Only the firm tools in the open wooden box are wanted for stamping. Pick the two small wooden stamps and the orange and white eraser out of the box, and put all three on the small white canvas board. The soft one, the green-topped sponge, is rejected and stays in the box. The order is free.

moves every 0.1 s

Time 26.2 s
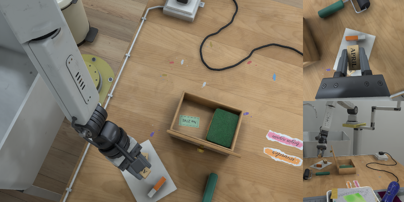C569 R496696277553574458438500422024

R497529484499506500500
R499521493500504500500
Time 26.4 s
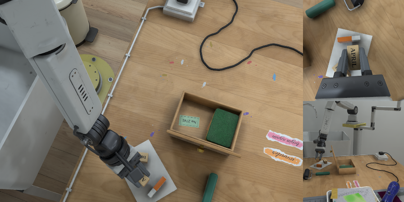C569 R496701274551574456435500424024

R500511498
hold
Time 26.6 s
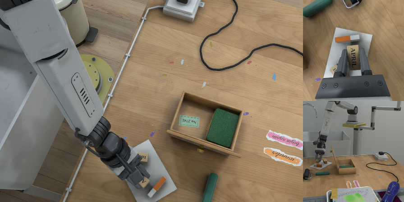C569 R495703274551574456434500425024

hold
hold
R500504501
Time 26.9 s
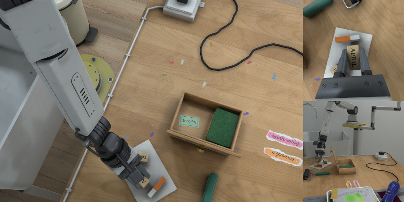C569 R496703274551574456434500425024

R500508500
R500510500
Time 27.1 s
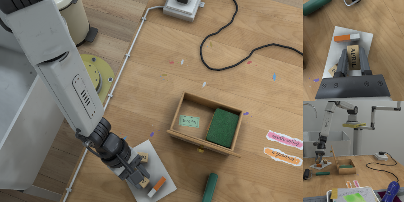C569 R496705274551574456434500425024

R500508500
R500507500
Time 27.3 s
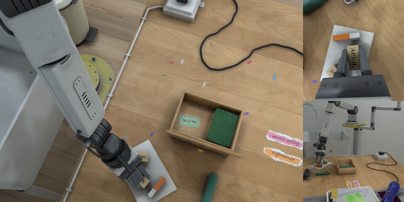C569 R495707274551574456434500425024

R500504500
R500502500
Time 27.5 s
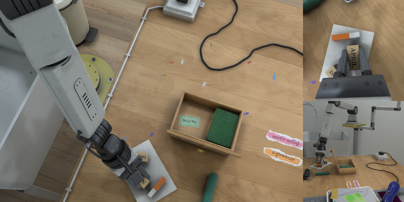C569 R495708274551574456434500425024

R500501500500500500510
R500501500500500500509
hold
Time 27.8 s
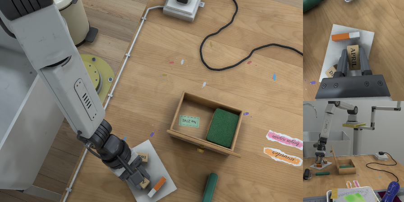C569 R495708274551574456434500425024

R500500500
hold
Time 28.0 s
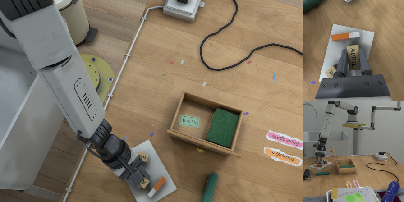C569 R495708274551574456434500425030

hold
hold
hold
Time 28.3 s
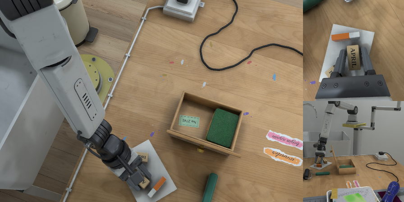C569 R495708274551574456434500425033

R497492503
R494482506500500500536
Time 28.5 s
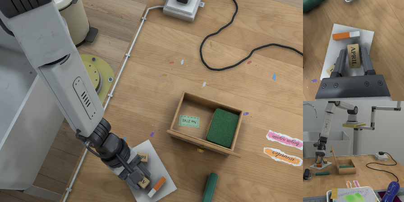C569 R495706275551574456434500425034

R489468509
R485459512
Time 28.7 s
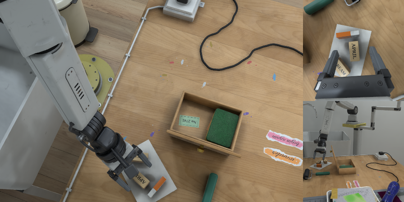C569 R492698277551574456434500425068

R484455514
R485457513
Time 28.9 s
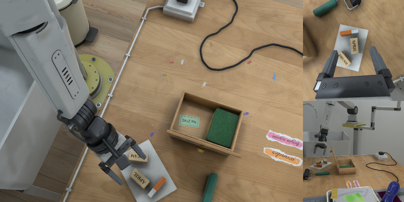C569 R489689280551574455434500425068

R488467510
R492478507
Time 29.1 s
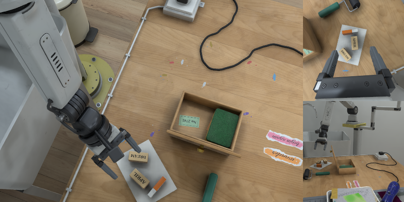C569 R486682282551574456434500425068

R496490504
R499497501
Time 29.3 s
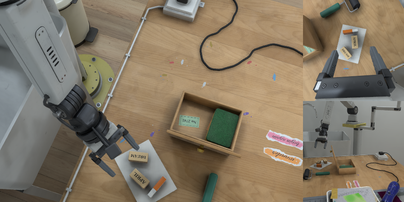C569 R486681283551574456434500425068

hold
hold
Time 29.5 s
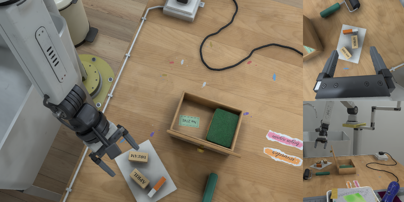C569 R486681283551574456434500425068

hold
hold
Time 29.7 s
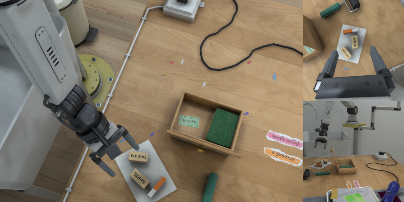C569 R486681282551574456434500425068

hold
hold
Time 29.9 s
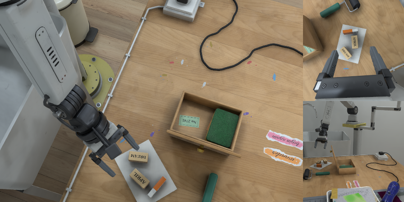C569 R486681282551574456434500425068

hold
